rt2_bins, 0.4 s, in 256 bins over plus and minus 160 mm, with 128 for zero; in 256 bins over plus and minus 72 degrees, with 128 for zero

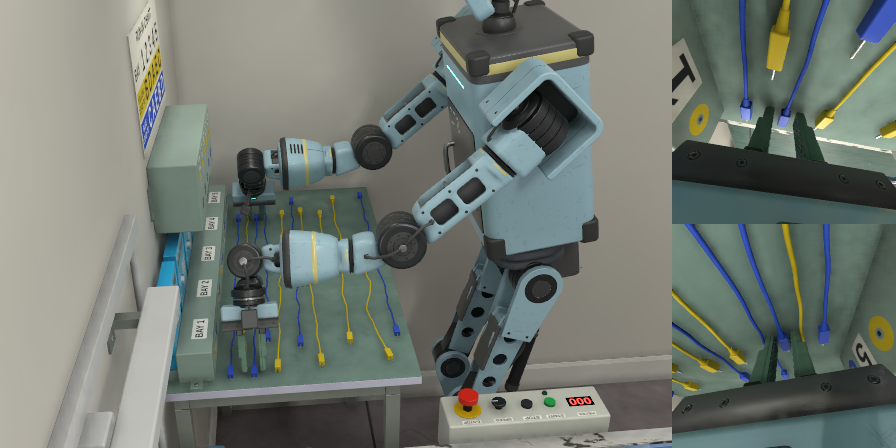R 564 -317 15, -1 -45 -89, 100 -1 0, 19. L 564 352 15, -2 45 -89, -100 -2 1, 26. Base. Camera 490 1644 982, -6 -89 -46, -100 8 -2

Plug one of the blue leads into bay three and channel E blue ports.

0 128 128 128 128 128 128 255 128 128 128 128 128 128 255 128 128 128
